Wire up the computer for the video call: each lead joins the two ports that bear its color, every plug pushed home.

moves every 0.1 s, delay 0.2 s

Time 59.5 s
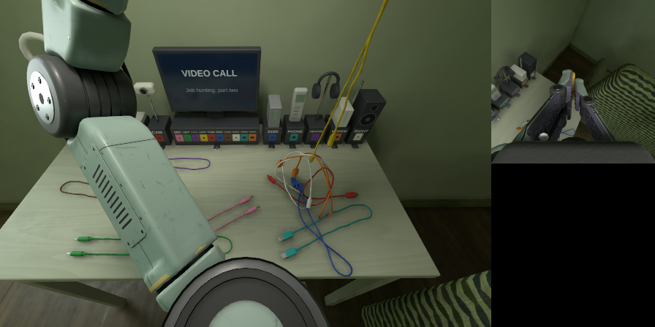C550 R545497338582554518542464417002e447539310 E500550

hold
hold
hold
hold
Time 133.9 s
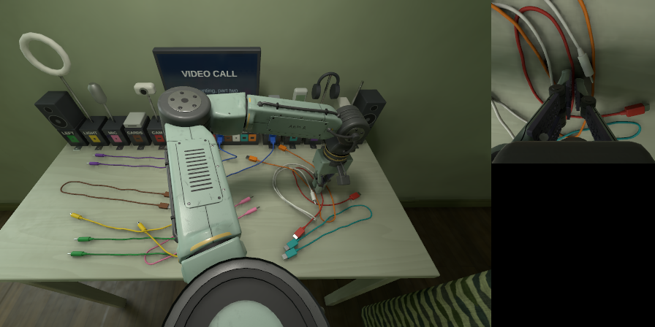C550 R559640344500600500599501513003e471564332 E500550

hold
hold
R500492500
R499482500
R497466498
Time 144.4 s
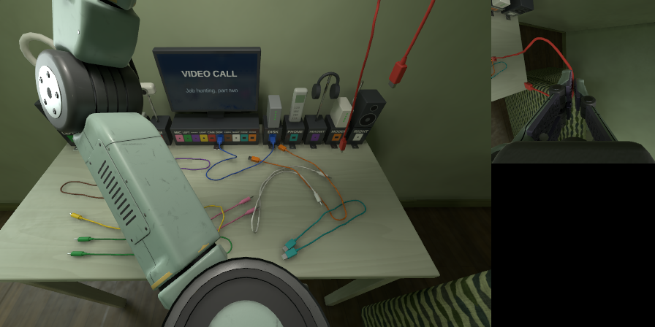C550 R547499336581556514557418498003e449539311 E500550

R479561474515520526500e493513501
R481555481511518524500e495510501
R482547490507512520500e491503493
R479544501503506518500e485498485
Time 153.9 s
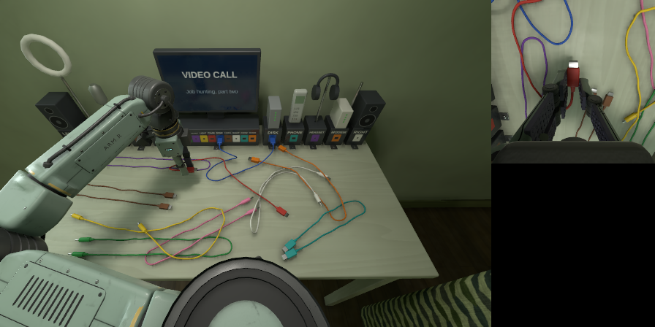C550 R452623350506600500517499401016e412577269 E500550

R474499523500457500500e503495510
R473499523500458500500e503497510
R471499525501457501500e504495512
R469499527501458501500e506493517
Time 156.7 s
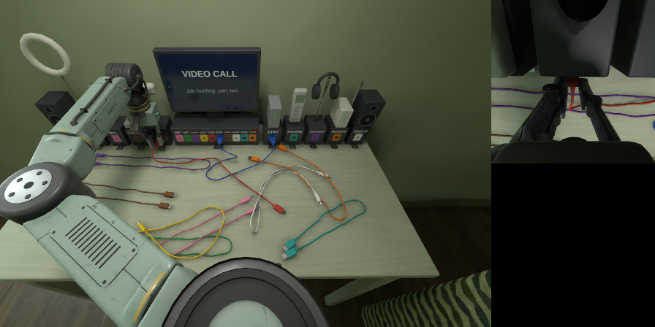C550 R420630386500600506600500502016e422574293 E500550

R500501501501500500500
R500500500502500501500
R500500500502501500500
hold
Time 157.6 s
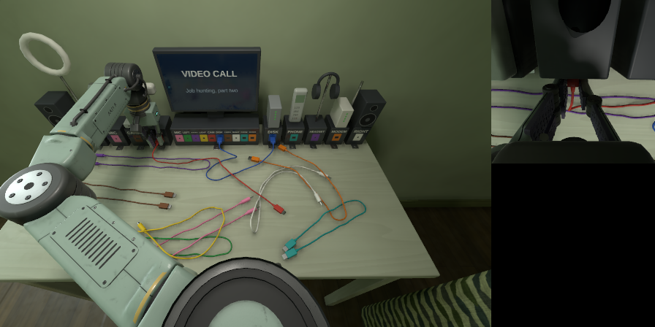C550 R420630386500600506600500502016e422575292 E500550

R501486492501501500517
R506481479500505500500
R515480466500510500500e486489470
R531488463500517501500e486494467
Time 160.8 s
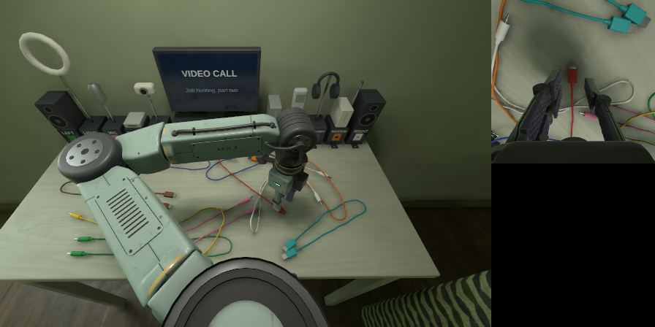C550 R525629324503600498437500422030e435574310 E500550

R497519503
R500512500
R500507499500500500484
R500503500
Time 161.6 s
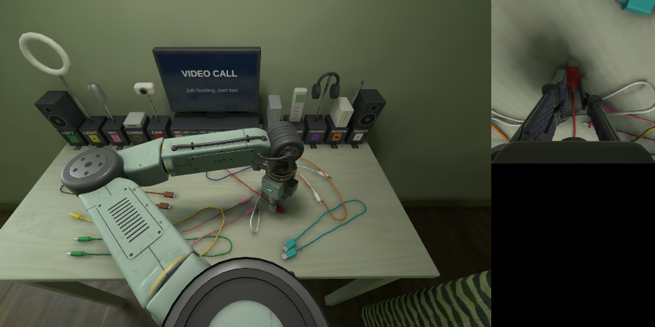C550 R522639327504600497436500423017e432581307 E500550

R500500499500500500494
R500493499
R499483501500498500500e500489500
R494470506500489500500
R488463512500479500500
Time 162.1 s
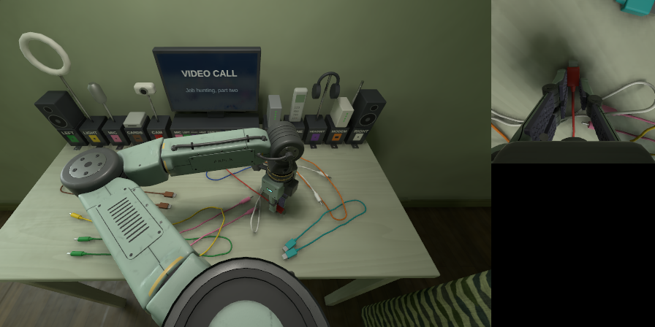C550 R522638326504600497436500423016e432580307 E500550

R480470520500471500500e490482487
R473481527500465500500e488484483
R469491530499461500500e487491482
R470496529500460500500e490495485
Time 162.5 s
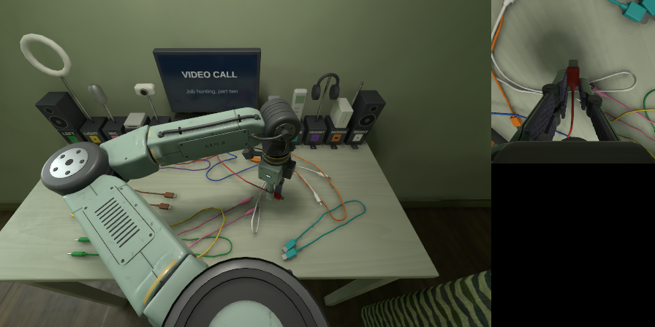C550 R518625331504600498458500409016e430574304 E500550

R471499528500460501500e491494487
R472499527500460501500e493493489
R473499527500460501500e494494491
R473500526501461501500e496495493
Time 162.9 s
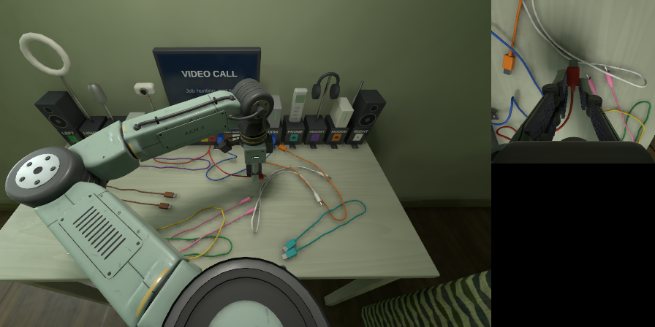C550 R505622344505600500515499401016e425570297 E500550

R472499527501460501500e497493494
R472499527501460500500e498493495
R471499528500461500500e500496499
R469499529500461500500e501497501
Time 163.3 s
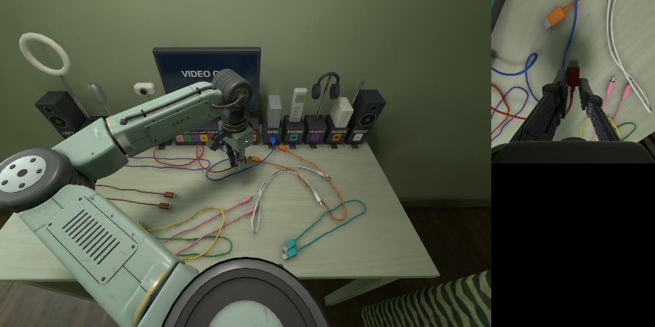C550 R493622355503600502568500427016e423568294 E500550

R467499532500462501500e503496504
R466501534501465501500e505496507
R468509535501475501500e505501508
R472518533501486500500
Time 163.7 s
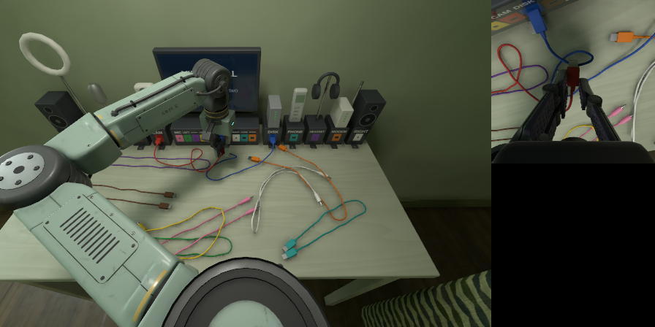C550 R480622368501600503597499475016e424566294 E500550

R483521523501494500500
R495518512
R501510504
R501504501
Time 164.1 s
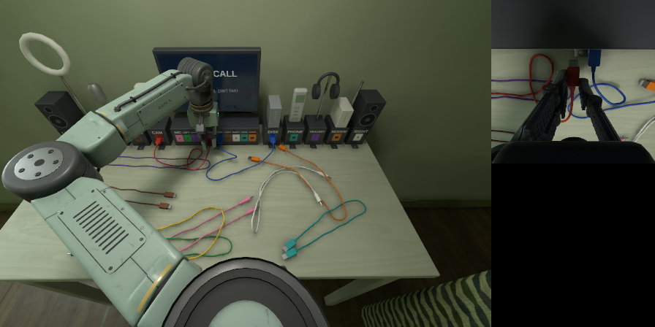C550 R469628381501600504600499501016e426569298 E500550

hold
hold
R500500500500501500490
R500500502
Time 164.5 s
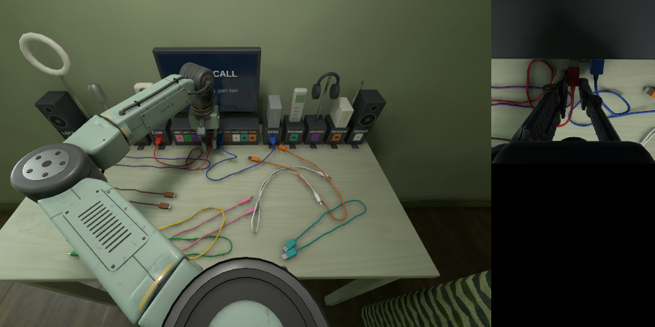C550 R469630382500600504600500501016e426570299 E500550

R500500504499502500500
R501500504
R500500503500501500500
R500500503
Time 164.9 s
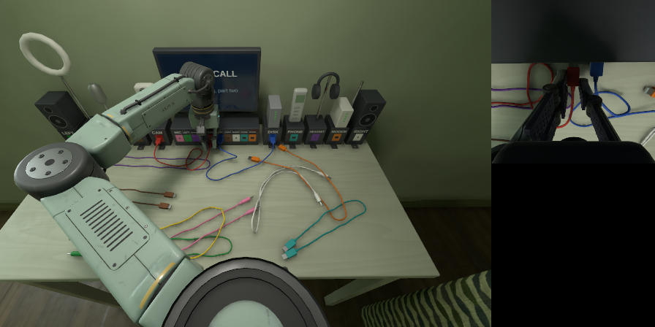C550 R469630383500600504600500499016e427570300 E500550

R500500505
R500500506501500500500
R500501506
R500501507502500500500
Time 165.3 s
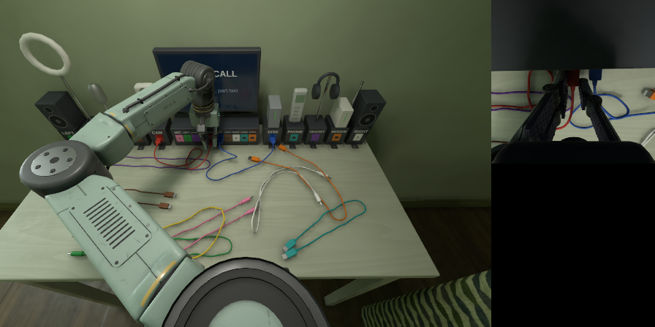C550 R469630384500600504600500498016e428571301 E500550

R500501509
R500501510
R500501511
R500501512
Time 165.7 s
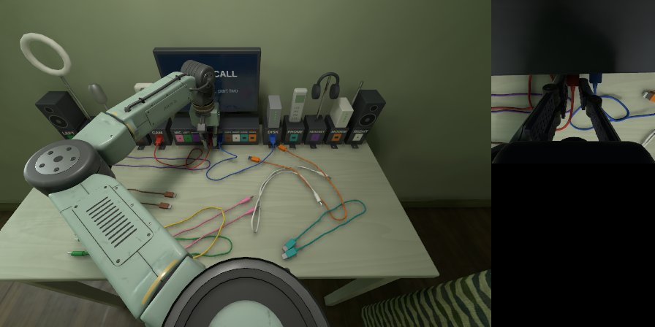C550 R469630386500600504600500498016e428571302 E500550

R500501512503500500500e503496503
R500501501501500500500e499500499
R500500500502500500500
hold
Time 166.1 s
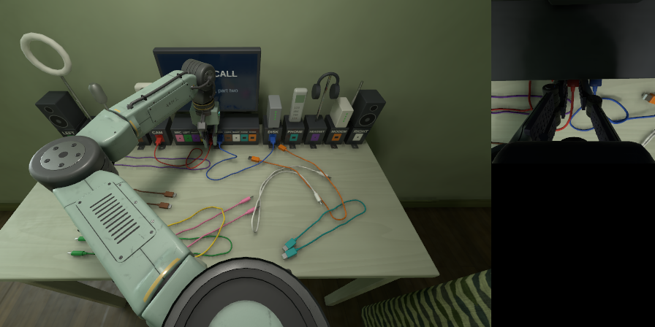C550 R469630387500600503600500498016e430570304 E500550

hold
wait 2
R500500500500500500500
hold
hold
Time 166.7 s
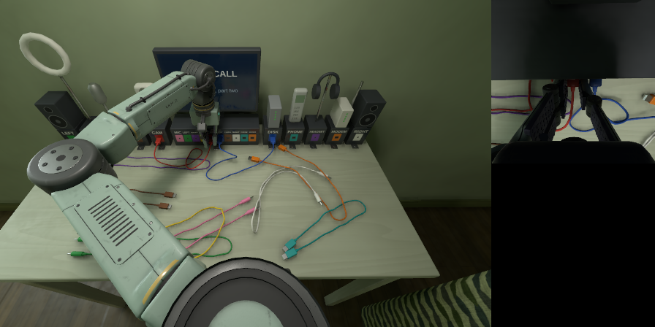C550 R469630386500600504600500499016e429571303 E500550

hold
R500500500501500500510
R500498500502501500505
R500493498502501500500
R501486494501500500518
R506481482500497500500
R514480473500494500500
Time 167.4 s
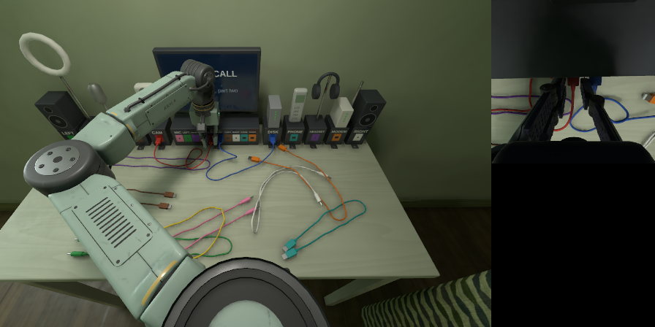C550 R469629386500600506600500498021e428571302 E500550

R532487477500489500500e501487499
R550496488499485500500e513490516
R560502496498481499500e522493527
R559503498499479499500
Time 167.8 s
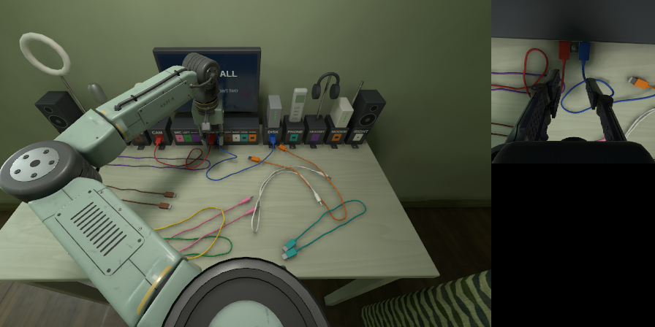C550 R475622378499600507600500507038e426567298 E500550

R560502499499477499500
R558502499499477499500e531497530
R558503499499477498500e532497528
R558502499500477498500e536498528
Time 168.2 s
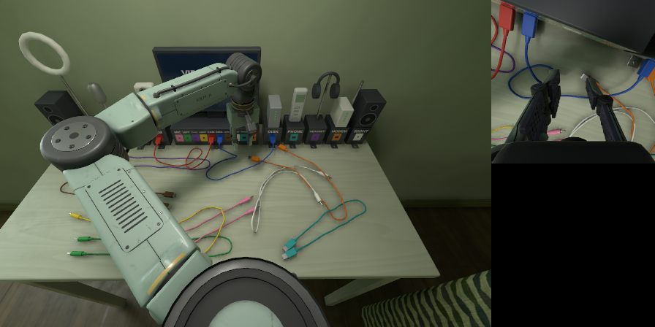C550 R501622376498600504593500536038e437564311 E500550

R559502499500478499500e539498527
R559503500500480499500e540500525
R556503499500483498500e539502522
R550502499500486498500e537501518
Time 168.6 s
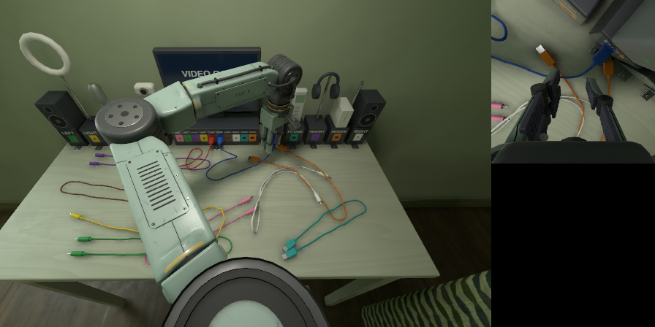C550 R525624376498600503576499565038e452563322 E500550

R536501500500491499500e528500512
R523501500
R510501500
R503500500
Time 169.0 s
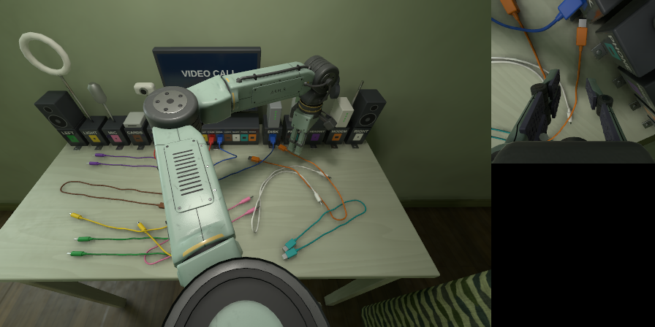C550 R546625376499600502561499579038e468563330 E500550

hold
hold
R499506501499502500476
R499513501498504501500
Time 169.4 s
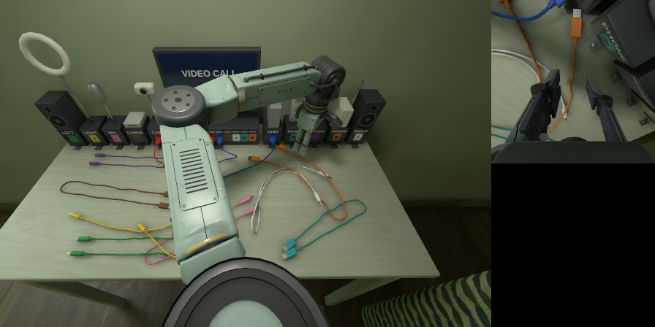C550 R549625376500600502561499579038e470564331 E500550

R499522502498508500500
R498527502499511499500
R498526502500508499500e499511501
R499519501500503500500
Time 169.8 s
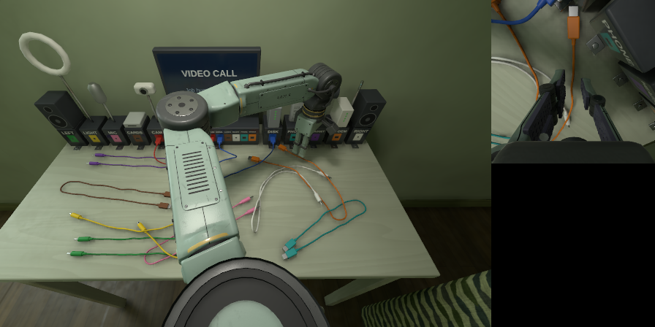C550 R548631376499600500567500574018e470567332 E500550

R500512500
R500508500500500500486
R500503500
hold
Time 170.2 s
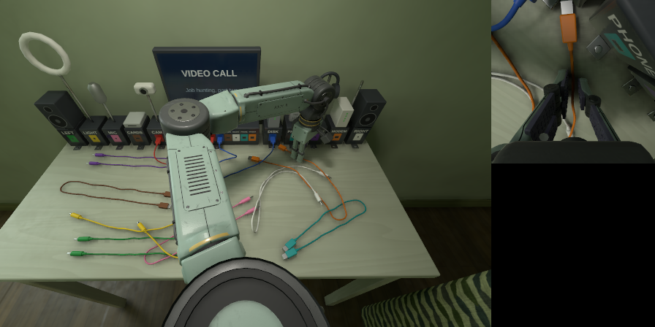C550 R548639377500600500571500570014e470571332 E500550

hold
R500500500
hold
hold
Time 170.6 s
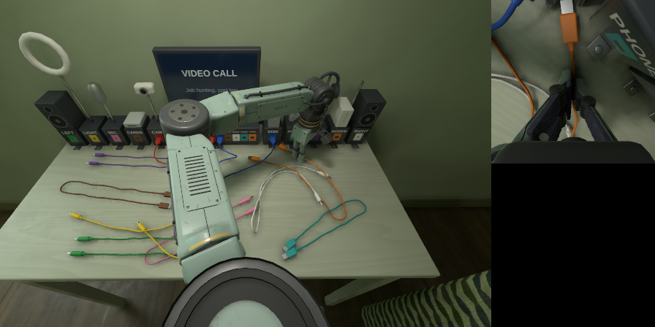C550 R548639376500600500571500570003e470571332 E500550

hold
R504497496
R510494492
R520491487
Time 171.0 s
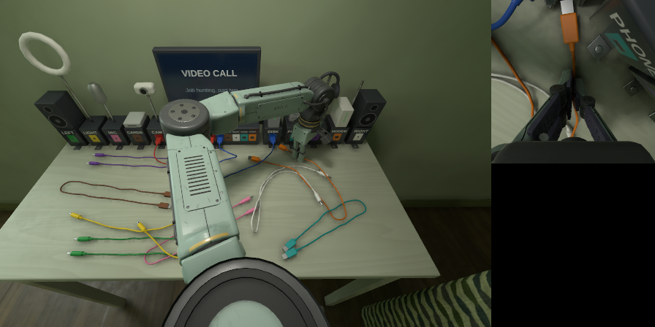C550 R548639376500600500571500570002e470571332 E500550

R529490484
R535493486e525496507
R540496489e532498508
R540499491e533499507
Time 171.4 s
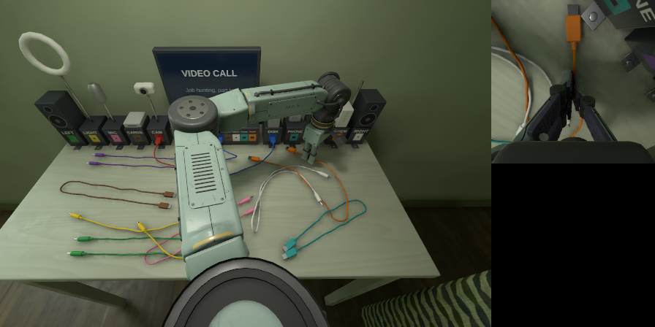C550 R558636371500600500571500570002e474570333 E500550

R541501489e535500506
R539500488500503499500e531501504
R539500487500506499500e532502503
R536500482500508500500e531502502
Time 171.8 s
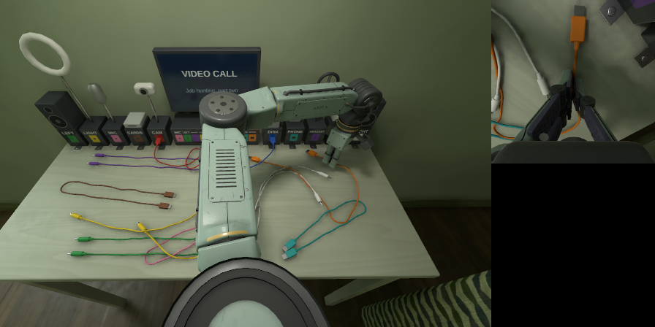C550 R575635366499600500571501570002e488569336 E500550

R532502477501508500500e524500500
R526504472501507499500
R518505472500505499500
R511507480499503500500
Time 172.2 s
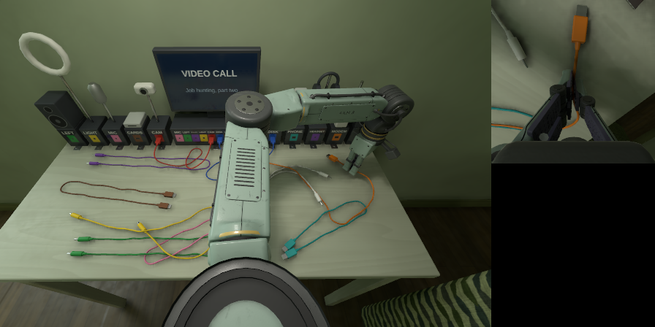C550 R590635358500600500579500562002e501569337 E500550

R505508490499501500510
R502505497
R500502499500500500500
hold
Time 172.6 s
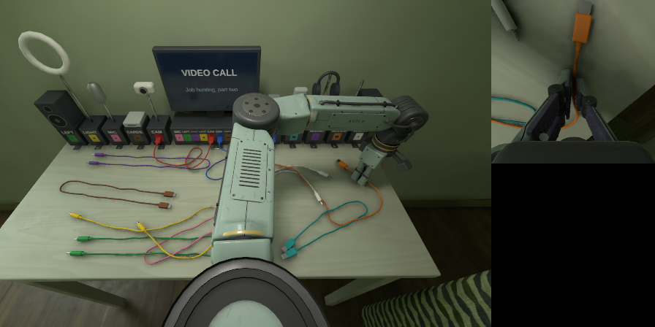C550 R594638351500600500581500559007e505571337 E500550

R500500500500500500526
R500497500501499500500
R499494501501498501500
R498491502502498502500
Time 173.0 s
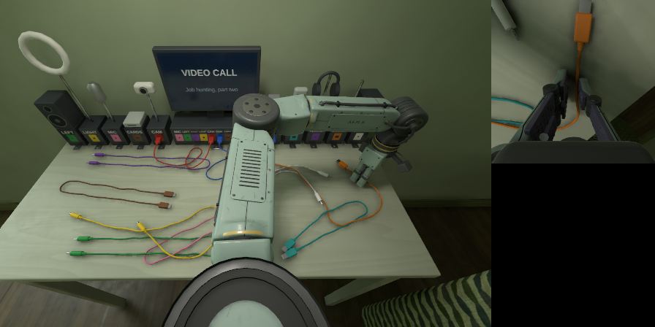C550 R594638351500600500581500559018e505571337 E500550

R497490503502497502500
R494488506503497502500
R491486509503496502500e497486499
R487484513503495503500
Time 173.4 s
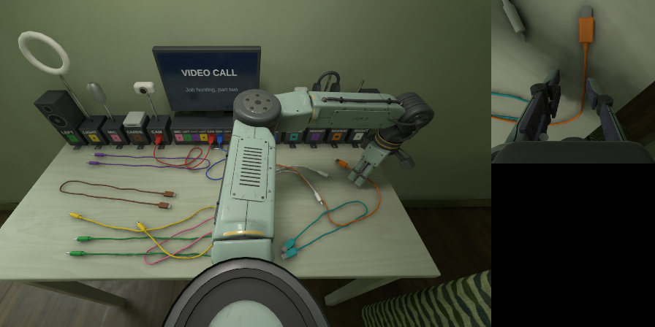C550 R593634352497600503578500562038e505569337 E500550

R483483518504495504500
R477482524504495504500
R474482526504495503500
R482488517502496502500
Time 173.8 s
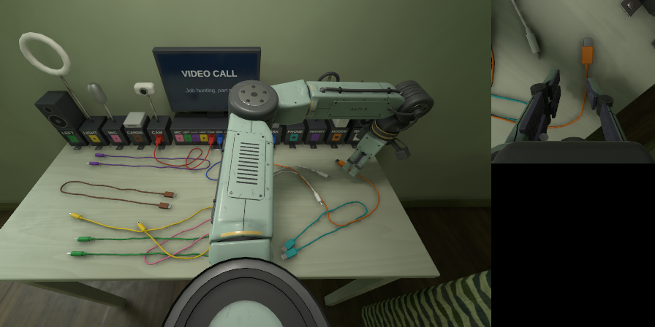C550 R587628358492599508574500567038e503564337 E500550

hold
hold
hold
R504505501501501500490
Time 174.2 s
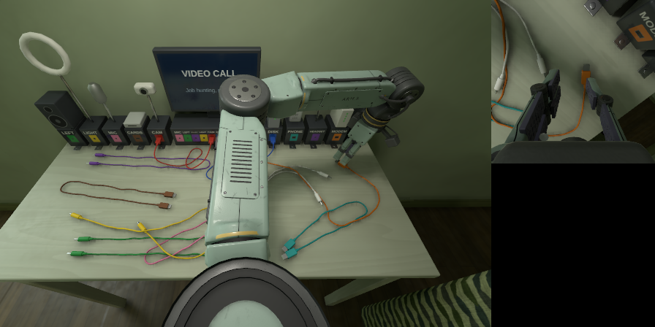C550 R581624364490599510571500570038e499561336 E500550

R510511501
R517520502500502501500e519508501
R520526502500502501500e523511501
R515526501e517513501
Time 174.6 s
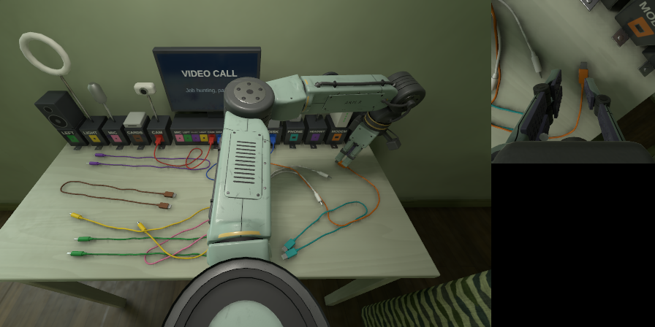C550 R584627364490599511572500570029e501562336 E500550

R507522500e507512501
R502514501e502508501
R501509500500500499485e499503500
R500504500e498501500
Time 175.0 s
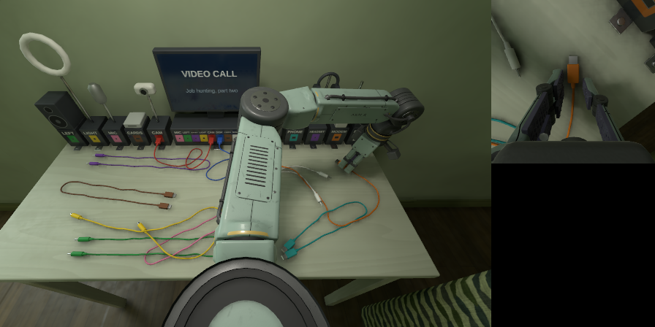C550 R589637365489599511573501569028e508567337 E500550

hold
hold
hold
R500501500501500500494
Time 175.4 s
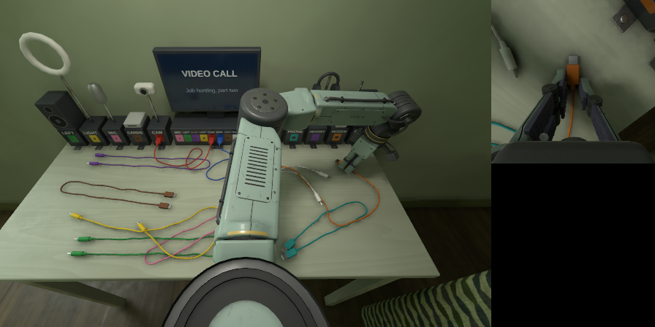C550 R589638365489599510573500569017e508568337 E500550

hold
R500495500
R500487501500502500500
R500477501500510501500
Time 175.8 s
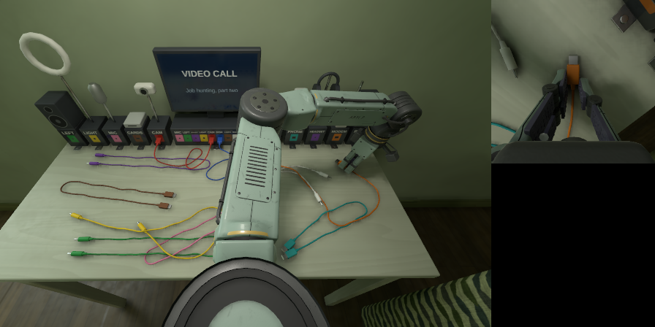C550 R589638365489599511573500569016e508568337 E500550

R500472502500519501500
R499472505500528501500e493487499
R498478510500533500500e489489499
R496484515500535500500e487492499
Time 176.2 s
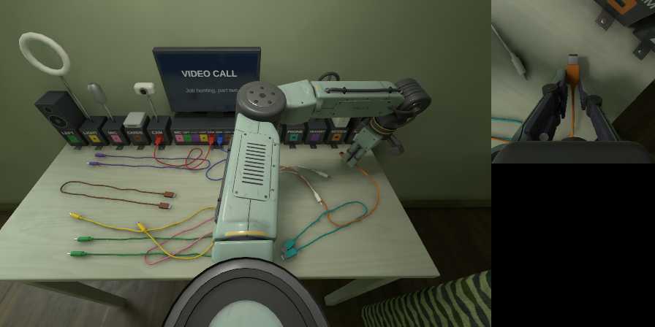C550 R589629365491599513585500553016e507564336 E500550

R494490521500533500500
R493503527501524500500
R494517529501512500500
R495521522
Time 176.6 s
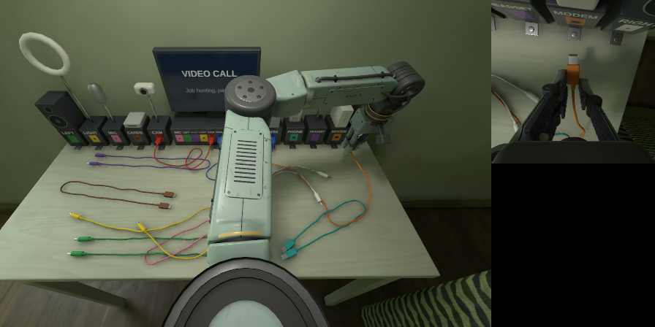C550 R587622373498599516600500507016e502561336 E500550

R498516510500501500500
R500508503
hold
hold
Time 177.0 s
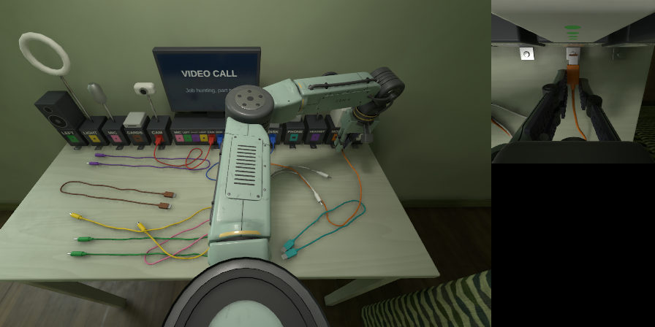C550 R585630380499599516600501500016e501567337 E500550

hold
R500500500500500500490
R500500502
R500500503
R500500503
R500500503
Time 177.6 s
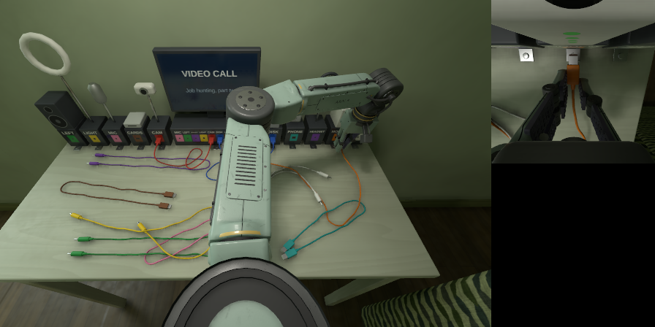C550 R585630381499599516600501501016e502567337 E500550

R500500504
R500500505501500500500e502498500
R500500506e500496499
R500499506502500500500
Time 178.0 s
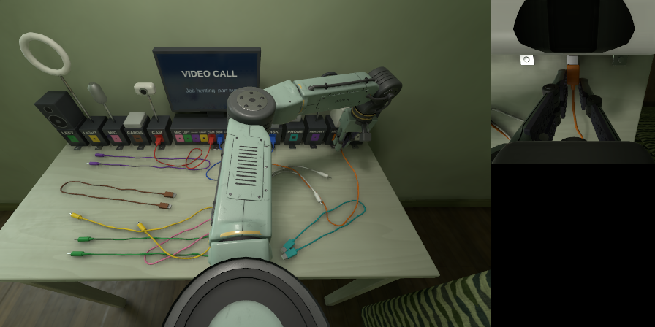C550 R585630383499599516600501500016e502568337 E500550

R500499506
R500499507503500500500
R500499508
R500499508503500499500
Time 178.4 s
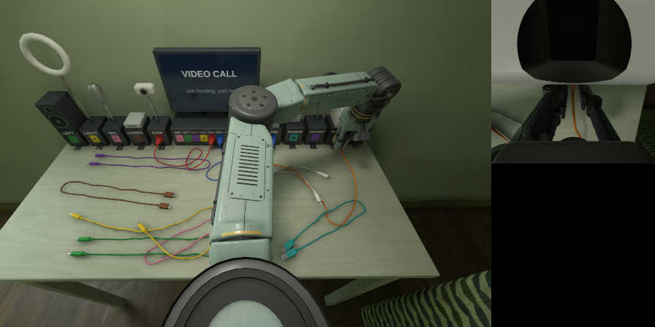C550 R585631385499598518600501501016e503567337 E500550

R500499510
R500499512
R500499512
R500499513
